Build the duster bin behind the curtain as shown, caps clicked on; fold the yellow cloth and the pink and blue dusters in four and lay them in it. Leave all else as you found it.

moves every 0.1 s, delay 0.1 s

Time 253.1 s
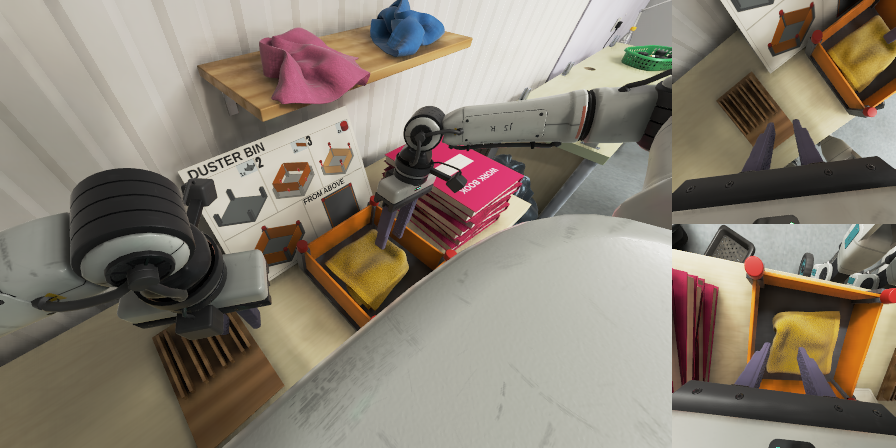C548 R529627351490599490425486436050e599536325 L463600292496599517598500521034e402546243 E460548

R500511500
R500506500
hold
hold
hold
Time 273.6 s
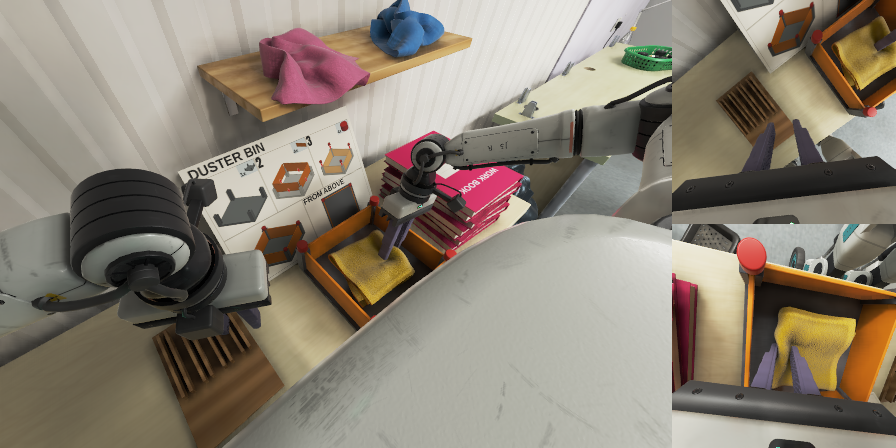C548 R530638350481597484425476438030e599538325 L463601292496599517598500521034e402546243 E460548

R499500500
hold
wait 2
R502495501
R504489503
R505483503501501500500
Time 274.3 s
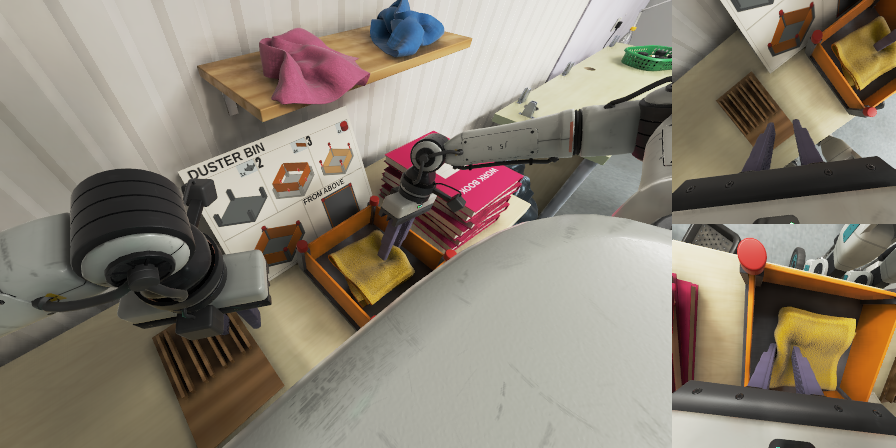C548 R530637351482597484425476438030e600538325 L463601292496599517598500521034e402546243 E460548

R505477502501501499500
R503470499502502498500
R500466495502503497500
R498465492503503495500
R495465490504503494500
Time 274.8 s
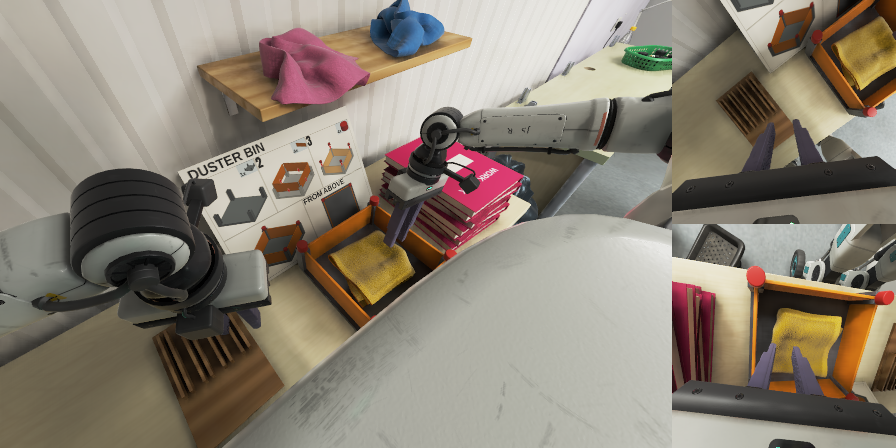C548 R532623350483598488423480440030e605537320 L463601292496599517598500521034e402546243 E460548

R491467487504504493500
R489470485504504493500
R490474487504504493500
R492479488503503494500
R493484491502502496500
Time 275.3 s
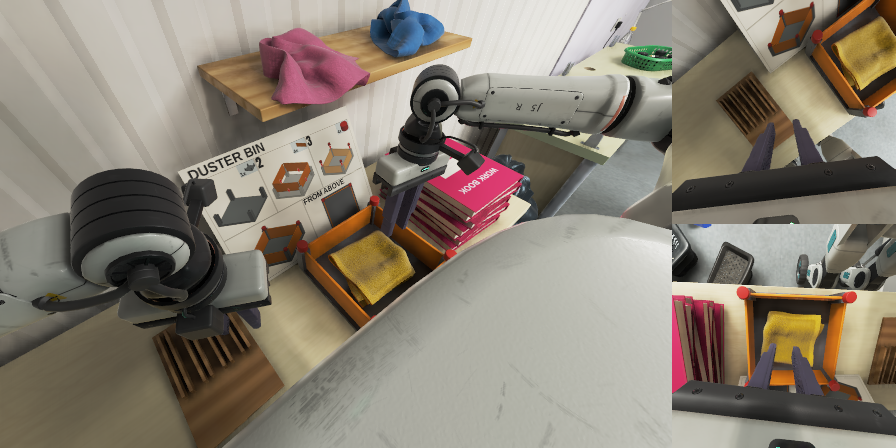C548 R528606344495600497417495445030e602536323 L463601292496599517598500521034e402546243 E460548

R495489494502502497500
R498495497
hold
R500500500
hold
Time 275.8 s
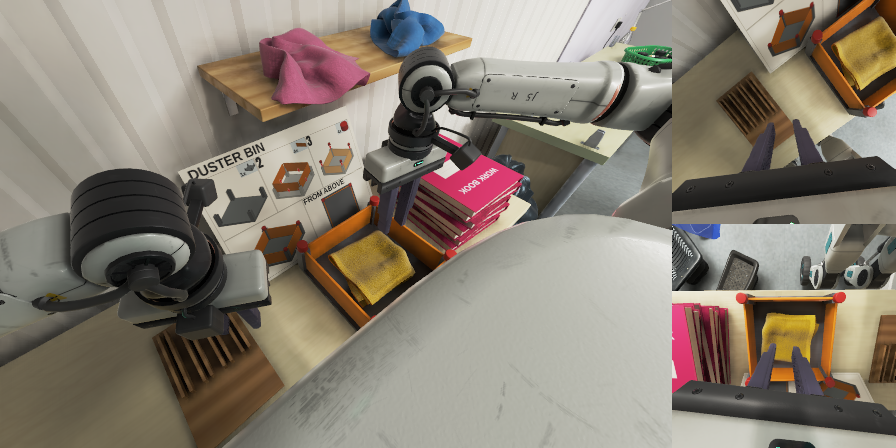C548 R526600341500600501415500447030e599534325 L463601292496599517598500521034e402546243 E460548

R499499500499500500520
R499496499499502501500
R498492498500504502500
R497486498500507504500
R495482497499510505500
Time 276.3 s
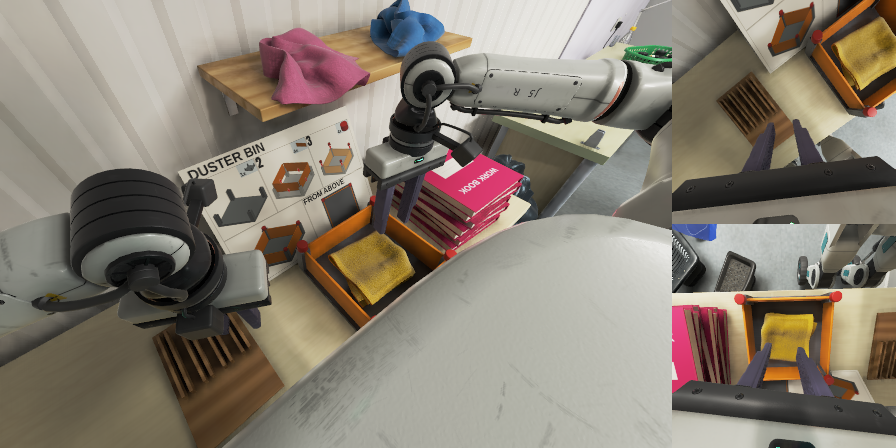C548 R525599340498600500414499450050e600534325 L463601292496599517598500521034e402546243 E460548

R494477496498513505500
R493473496498515506500
R493471496498516507500
R493471496498516507500
R492471496498516507500
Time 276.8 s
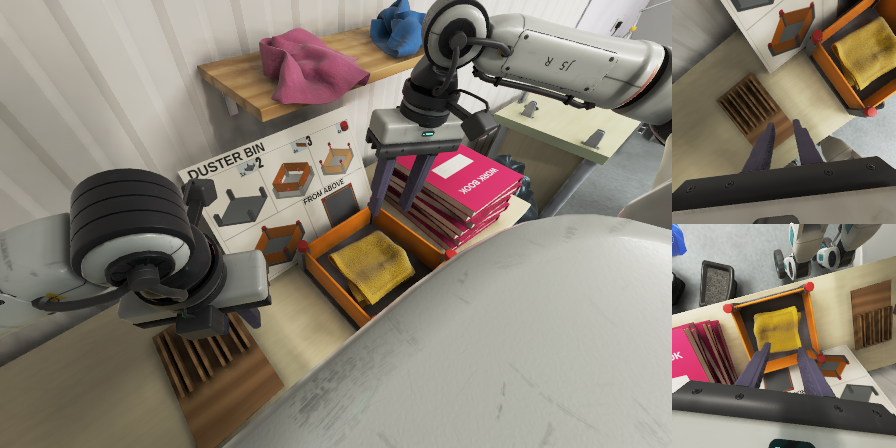C548 R522585339487599499405488473050e602534323 L463601292496599517598500521034e402546243 E460548

R492471496498516507500
R493471496498516507500
R493471497499516507500
R492471498499516507500
R491472498499515507500
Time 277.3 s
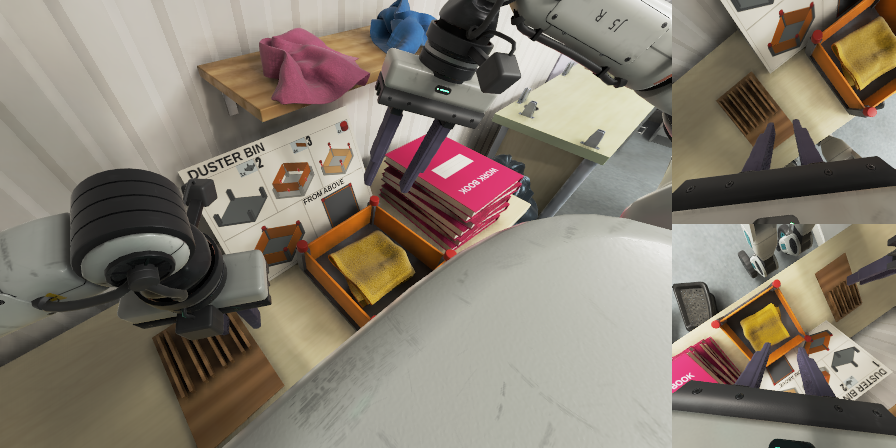C548 R518569337474597503403474504050e603533321 L463601292496599517598500521034e402546243 E460548

R490474500501515508500
R490475502503515508500
R489476503504515508500
R488476504504515508500
R489476504504515508500e495491502
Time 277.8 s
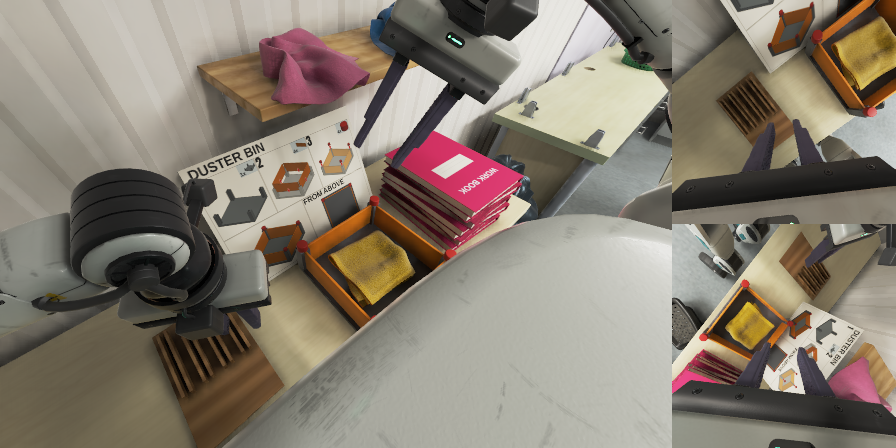C548 R512555337463592515413460529050e602531322 L463601292496599517598500521034e402546243 E460548

R489476504504515508500e495488502
R489476504505515508500e493488504
R490476504505515508500
R490476505504515508500
R489476505504515508500
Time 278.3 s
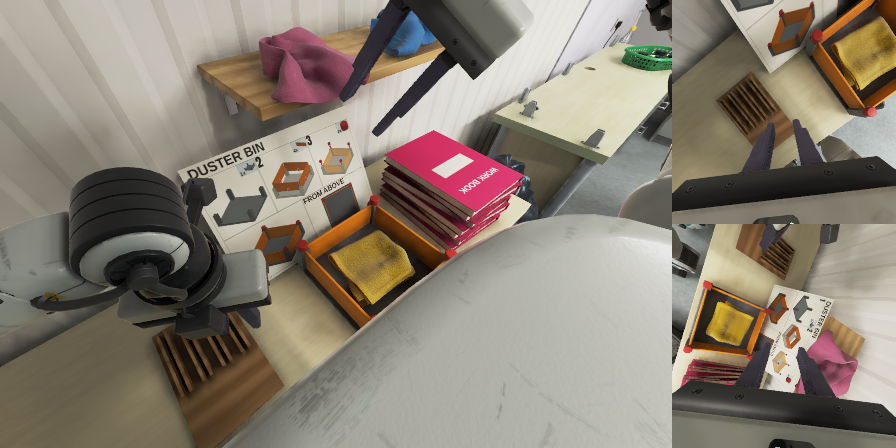C548 R507541339457583534432445548050e599525325 L463600292496599517598500521034e402546243 E460548

R487478506505515507500
R485482508505515506500
R485487509505513505500
R486491510504511504500
R489495508503508503500
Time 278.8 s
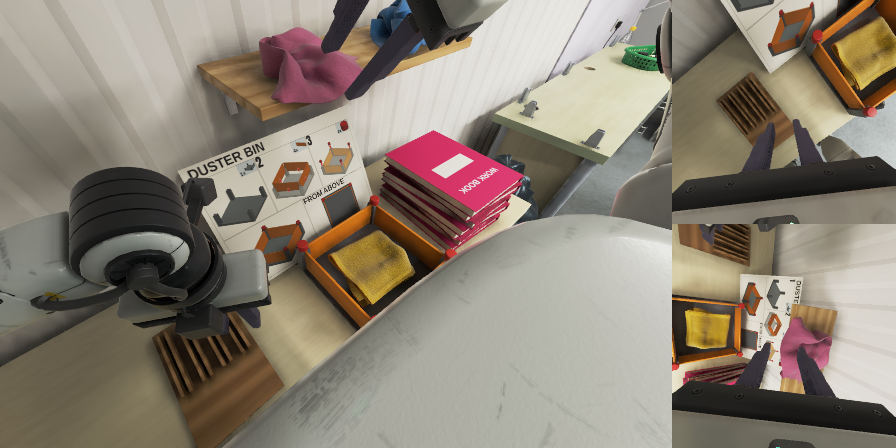C548 R499530343459574553454433559050e590515329 L463600292496599517598500521034e402546244 E460548

R492497506502506502500
R496498503502503501500
hold
hold
R499502501501500501506
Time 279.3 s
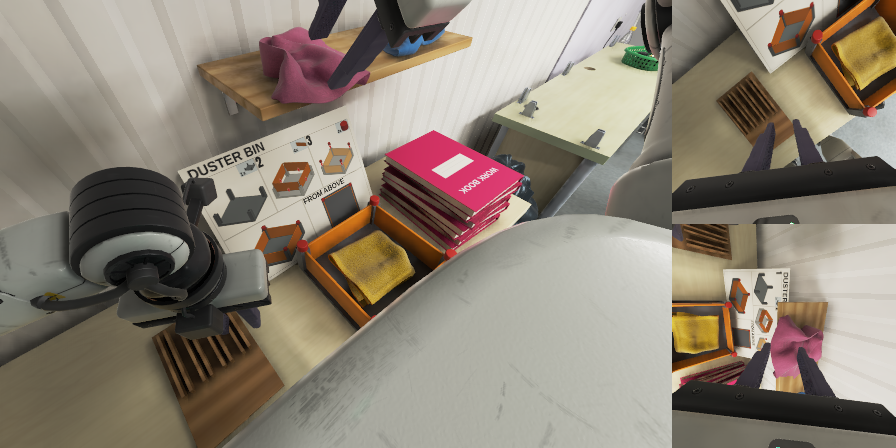C548 R496529345462571559462429560050e585512331 L463600292496599517598500521034e402546243 E460548

R498504501502500501500
R497506502503499502500
R496508503504499502500
R495511503505499503500
R493513504505499504500
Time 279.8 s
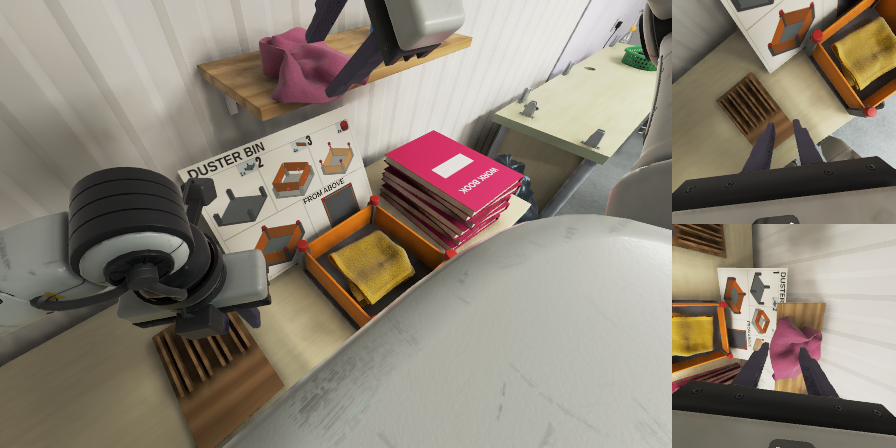C548 R494531346460567562464426556056e586514331 L463600292496599517598500521034e402546243 E460548

R493513504506499504500
R493513504506499504500
R493512506505499503500
R493511508503499502500
R493510509
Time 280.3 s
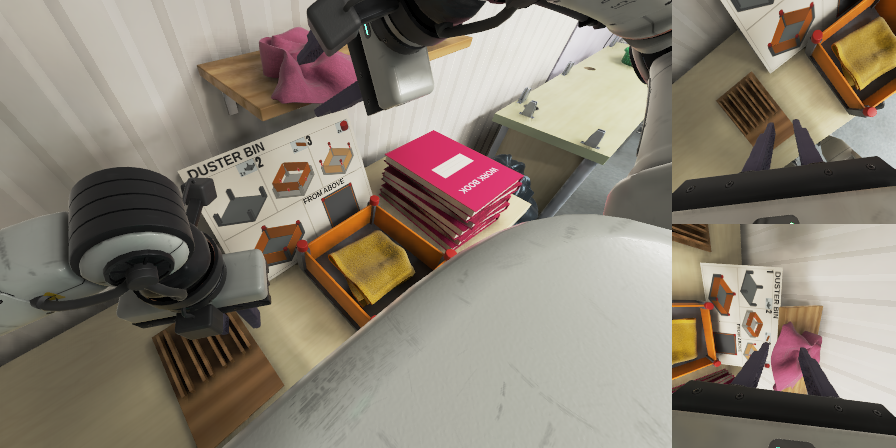C548 R491538349454557568468418547056e588519331 L463600292496599517598500521034e402546243 E460548

R492509511
R492508511e498499501
R492506511
R494497508
R497491504
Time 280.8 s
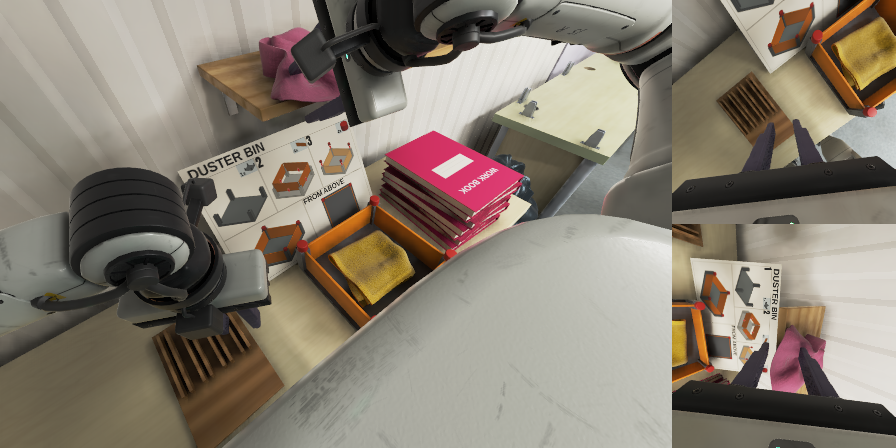C548 R486543354453556568469417547056e587520332 L463600292496599517598500521034e402546243 E460548

R499488501
R500488500
R500487500
R500485500
hold
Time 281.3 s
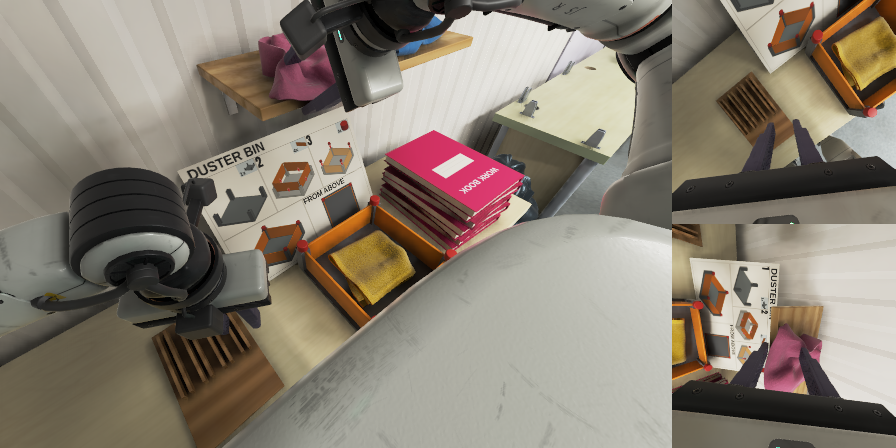C548 R486540355454558567467419548058e586518332 L463600292496599516598500521034e402546243 E460548

hold
R501488499
R502491498
R503492497
R503500496
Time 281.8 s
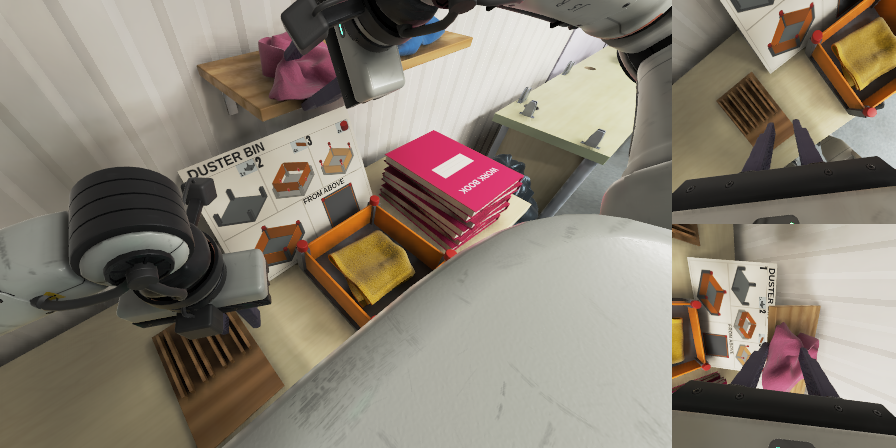C548 R486538355454556568468417546056e586518333 L463600292496599517598500521034e402546244 E460548

hold
R501504499500500500500
hold
hold
hold
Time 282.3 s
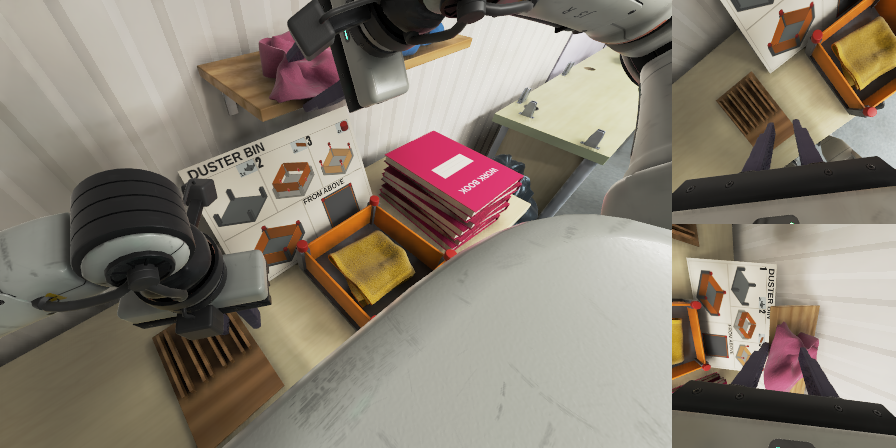C548 R486539354453556569469417546056e587519332 L463600292496599517598500521034e402546243 E460548

R500497500 L500500500
R500494500
R500493500
R500493500
hold
hold
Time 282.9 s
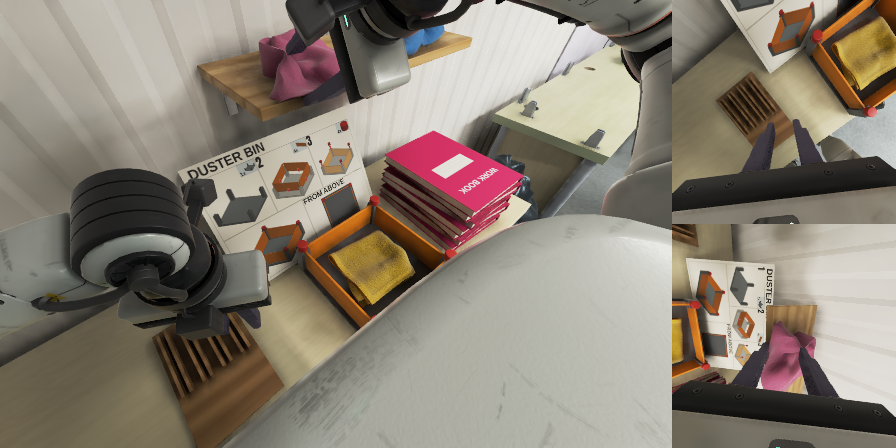C548 R486536354453556568469417546056e587518332 L463600292496599517598500521034e402546243 E460548

R500500500
hold
R500500500500500500493
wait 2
R500500500500500500493
hold
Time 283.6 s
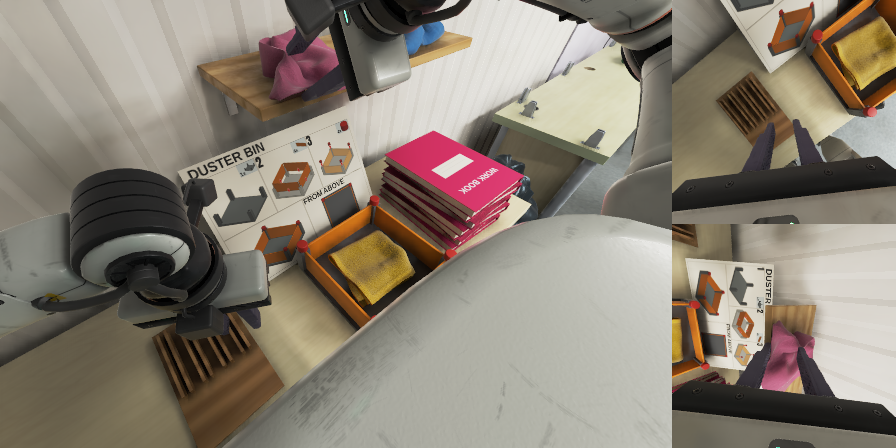C548 R486536354453556569469417546042e586518332 L463600292496599517598500521034e402546243 E460548

R500500500500500500493
hold
R500500500500500500493
hold
R500500500500500500493
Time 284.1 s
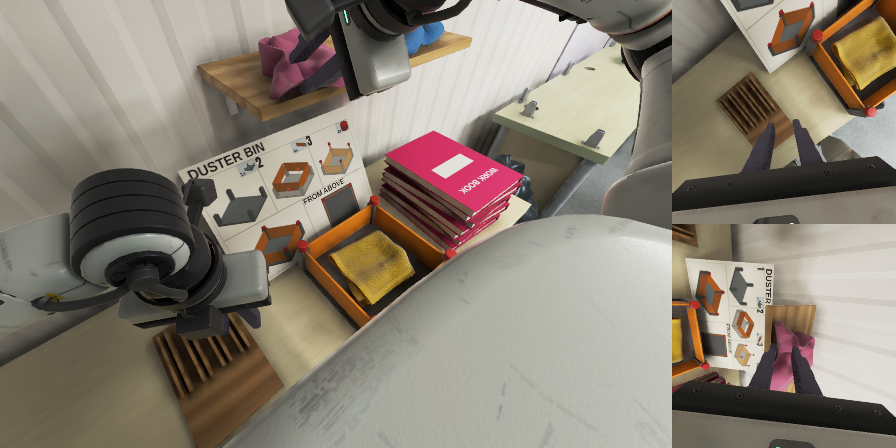C548 R486536354453556569469417546028e586518332 L463600292496599517598500521034e402546243 E460548

hold
R500500500500500500493
hold
R500500500500500500495
hold
